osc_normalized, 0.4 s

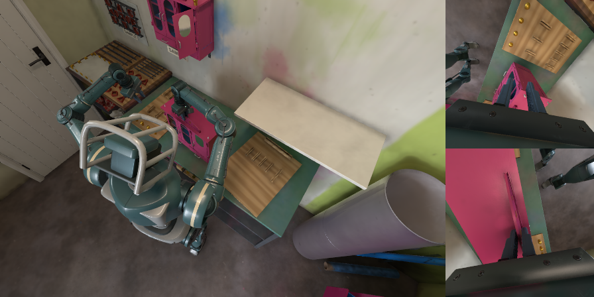R 469 83 345, 1 1 -100, -95 32 -1, 10. L 472 347 380, 22 -12 -97, 97 -1 22, 28. Base. Camera -138 -344 1234, 48 16 -86, 36 -93 3

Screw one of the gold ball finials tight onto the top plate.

[0.003, -0.125, 0.286, -0.009, -0.027, 0.055, 0.59, 0.221, 0.281, -0.368, -0.200, -0.065, 0.344, 0.24, 0.000, 0.000, 0.000]
